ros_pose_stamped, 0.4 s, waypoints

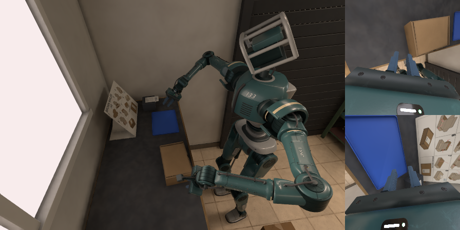R 465 -398 168, 62 -5 -78, 78 -7 62, 30. L 488 261 178, 21 -43 -88, -46 -84 30, 22. Base. Camera 610 671 944, -13 -76 -64, -97 22 -6
right_pose: {position: {x: 0.4652, y: -0.3985, z: 0.1679}, orientation: {x: 0.697, y: 0.637, z: 0.224, w: 0.243}}
right_gripper: {position: 0.0300}
left_pose: {position: {x: 0.4875, y: 0.2607, z: 0.1776}, orientation: {x: 0.945, y: -0.213, z: 0.156, w: 0.191}}
left_gripper: {position: 0.0221}
base: {forward: 0.0000, left: 0.0000, turn_left: 0.000}

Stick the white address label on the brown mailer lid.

right_pose: {position: {x: 0.4709, y: -0.5667, z: 0.1599}, orientation: {x: 0.661, y: 0.588, z: 0.311, w: 0.347}}
left_pose: {position: {x: 0.4875, y: 0.2607, z: 0.1773}, orientation: {x: 0.946, y: -0.213, z: 0.156, w: 0.191}}
